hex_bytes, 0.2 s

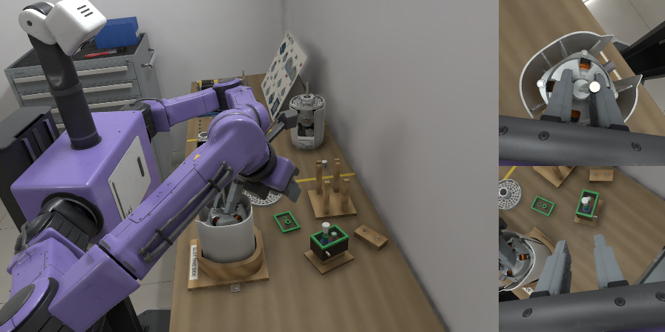R 29 445 583, 35 82 46, 79 0 -61, 30. L -109 577 712, -37 82 -44, -77 0 64, 24. Base. Camera 763, -5 55 83, 100 9 0

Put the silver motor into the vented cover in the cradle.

800800800800800800AE77EE80682180080080088D800800800
